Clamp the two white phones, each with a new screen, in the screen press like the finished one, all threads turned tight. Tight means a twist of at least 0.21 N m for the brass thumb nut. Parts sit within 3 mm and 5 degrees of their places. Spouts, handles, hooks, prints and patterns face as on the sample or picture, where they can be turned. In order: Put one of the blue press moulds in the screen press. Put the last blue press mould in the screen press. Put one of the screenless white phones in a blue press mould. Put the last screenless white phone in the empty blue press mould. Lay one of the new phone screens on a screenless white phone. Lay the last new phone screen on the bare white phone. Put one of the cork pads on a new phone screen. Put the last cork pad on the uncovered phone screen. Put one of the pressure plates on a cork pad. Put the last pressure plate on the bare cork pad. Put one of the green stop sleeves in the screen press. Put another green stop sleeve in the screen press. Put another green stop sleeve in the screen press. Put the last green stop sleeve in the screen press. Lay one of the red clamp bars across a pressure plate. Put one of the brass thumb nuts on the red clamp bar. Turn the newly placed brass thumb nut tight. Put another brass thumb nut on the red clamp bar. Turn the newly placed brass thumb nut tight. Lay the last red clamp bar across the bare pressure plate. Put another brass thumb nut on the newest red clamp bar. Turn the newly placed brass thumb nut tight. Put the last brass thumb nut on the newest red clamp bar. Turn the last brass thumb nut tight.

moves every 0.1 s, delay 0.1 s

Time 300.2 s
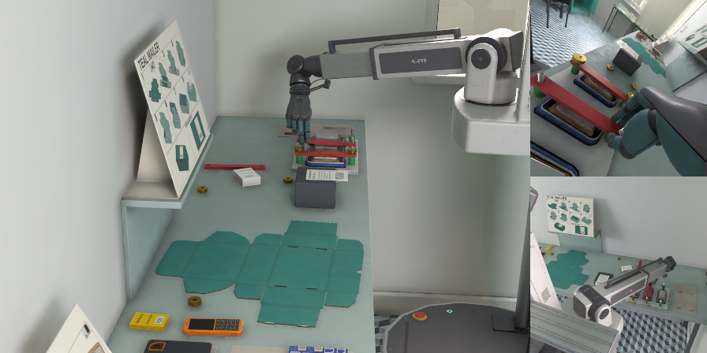C522 R532722888505600499490500401017t516530622i524562623m506562623r492528564l483531556e548667903

R500503500
hold
R499501500m500492497r500501498
R499501500
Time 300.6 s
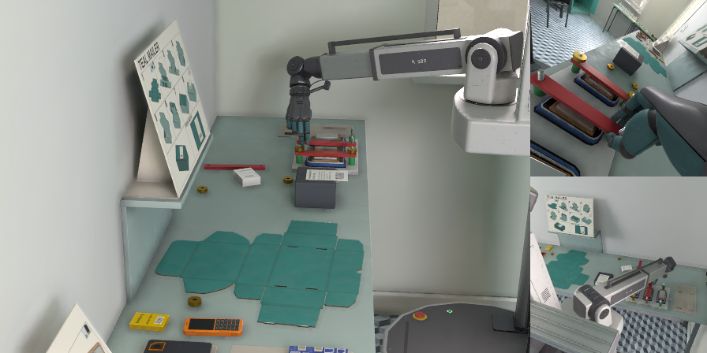C522 R532722888505600499490500401017t516530622i524561623m506562623r492528564l483531556e548668903

hold
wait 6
Rt500510497i499496499m500496498r500500499
Rt501500500i501500500m499500500r500500501l501500500
Rt500499500i500501500m500501500r499500500l500500499
